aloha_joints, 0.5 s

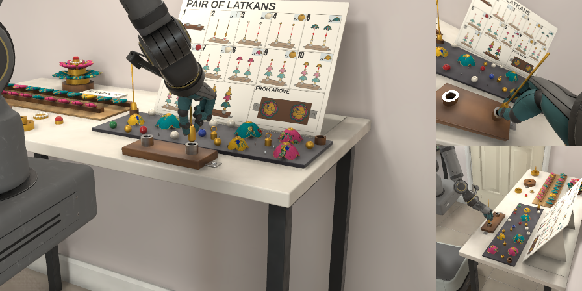R joints 11 18 -18 133 117 23 -108, 453 -120 64, 16 26 -95, 91 -40 5, 4, tips 13 27 104, 13 49 105, 6 37 55. Torso joints 464. Camera -422 -512 344, 89 35 -31, 36 -93 0
[0.187, 0.312, -0.308, 2.315, 2.045, 0.406, -1.876, 0.05, 0.013, 0.027, 0.104, 0.013, 0.049, 0.105, 0.006, 0.037, 0.055, 0.464]

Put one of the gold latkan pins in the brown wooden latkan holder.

[0.159, 0.384, -0.331, 2.315, 2.185, 0.458, -2.003, 0.00, 0.014, 0.034, 0.102, 0.014, 0.043, 0.103, 0.005, 0.037, 0.055, 0.464]
